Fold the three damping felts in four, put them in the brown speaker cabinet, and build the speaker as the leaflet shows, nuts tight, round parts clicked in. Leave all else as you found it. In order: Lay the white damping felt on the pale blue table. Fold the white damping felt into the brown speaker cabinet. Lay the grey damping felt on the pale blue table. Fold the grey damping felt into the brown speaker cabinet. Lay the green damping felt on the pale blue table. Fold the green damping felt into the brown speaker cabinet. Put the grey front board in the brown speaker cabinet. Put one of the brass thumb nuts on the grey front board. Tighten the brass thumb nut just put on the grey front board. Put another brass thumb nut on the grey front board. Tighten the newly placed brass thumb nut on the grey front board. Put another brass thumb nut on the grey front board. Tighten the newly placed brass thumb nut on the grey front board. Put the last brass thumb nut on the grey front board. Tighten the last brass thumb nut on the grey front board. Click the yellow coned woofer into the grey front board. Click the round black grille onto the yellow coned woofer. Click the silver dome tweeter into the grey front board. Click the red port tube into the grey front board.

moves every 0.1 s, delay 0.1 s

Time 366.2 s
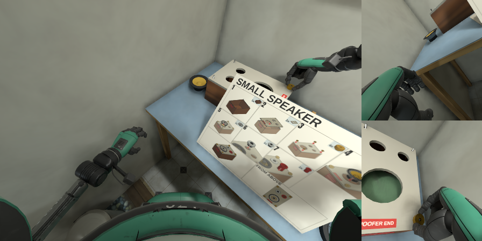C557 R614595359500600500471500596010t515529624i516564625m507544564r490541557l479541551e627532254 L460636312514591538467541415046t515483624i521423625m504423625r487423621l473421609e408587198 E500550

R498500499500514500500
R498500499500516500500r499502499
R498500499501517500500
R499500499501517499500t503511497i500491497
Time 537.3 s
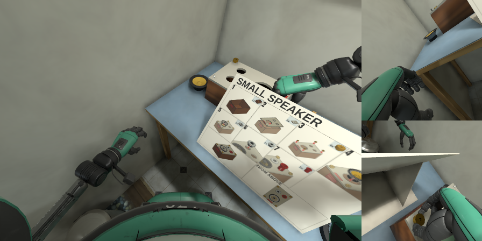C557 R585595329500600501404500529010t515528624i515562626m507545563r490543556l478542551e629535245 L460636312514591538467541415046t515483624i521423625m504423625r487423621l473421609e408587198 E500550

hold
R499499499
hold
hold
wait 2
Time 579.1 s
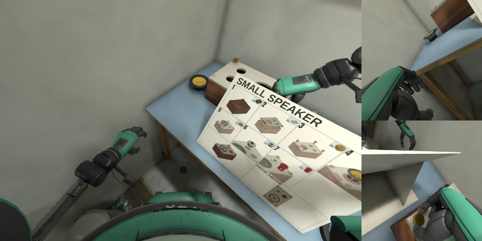C557 R585596329500600501404500529014t514525624i515565626m507545570r490542562l478541556e629535245 L460636312514591538467541415046t515483624i521423625m504423625r487423621l473421609e408587198 E500550

Rt491501500i509499500
Rt486505500i513495500
Rt487507500i511493500
Rt494508500i505493499
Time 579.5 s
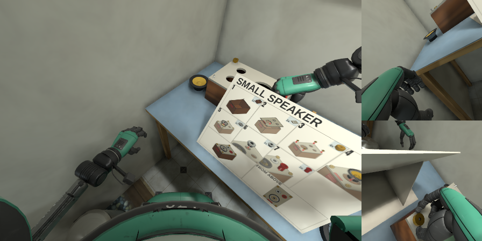C557 R585596329500600501404500529012t503527624i527563626m507545570r490542562l478541556e629535245 L460636312514591538467541415046t515483624i521423625m504423625r487423621l473421609e408587198 E500550

Rt503510500i498490498
Rt509512499i493488497
Rt512509499i494490497
hold
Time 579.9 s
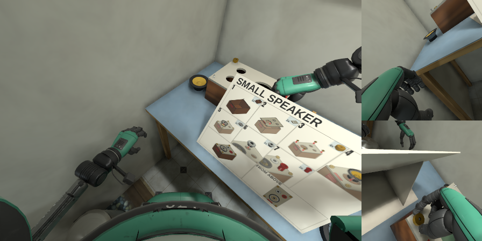C557 R585596329500600501404500529002t501534624i528556626m507545570r490542562l478541556e629535245 L460636312514591538467541415046t515483624i521423625m504423625r487423621l473421609e408587198 E500550

Rt512508499i495492497
Rt512508498i494492496
Rt513509498i494492496
Rt514509497i494491496
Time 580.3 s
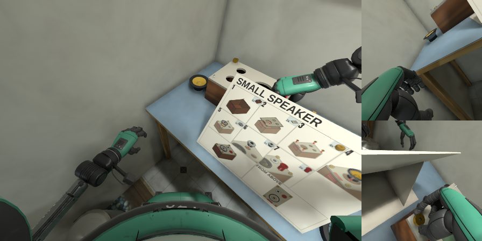C557 R585596328500600500404500529005t503531624i525557626m507545570r490542562l478541556e629535245 L460636312514591538467541415046t515483624i521423625m504423625r487423621l473421609e408587198 E500550

Rt513511497i495491496
Rt513511496i495491496
Ri496490496
Rt508512497
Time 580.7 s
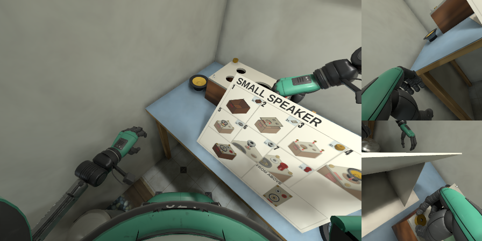C557 R585596328500600500404500528009t509528624i519559625m507545570r490542562l478541556e629535245 L460636312514591538467541415046t515483624i521423625m504423625r487423621l473421609e408587199 E500550

Rt506508498i498495498
Rt505500500i498503500
Rt506496500i498507500
hold
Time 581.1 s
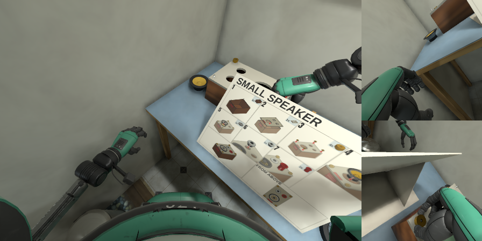C557 R585596329500600501404500529012t513526624i516563626m507545570r490542562l478541556e629535245 L460636312514591538467541415046t515483624i521423625m504423625r487423621l473421609e408587198 E500550

hold
hold
hold
hold
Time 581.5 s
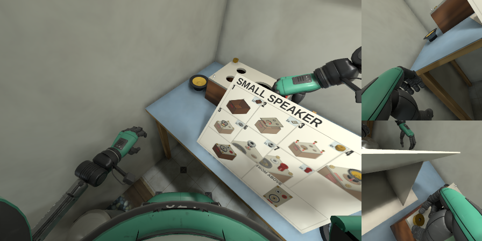C557 R585596329500600501404500529017t516524624i515566625m507545570r490542562l478541556e629535245 L460636312514591538467541415046t515483624i521423625m504423625r487423621l473421609e408587198 E500550

Rt500501500i500501500m500500502r500500502l500499502
Ri500502500m499499504l500498503
Rt500500501i500503500
Rt499499501i499503500r500499501l501499502
R499501499m500500501
Ri500502500r500499501
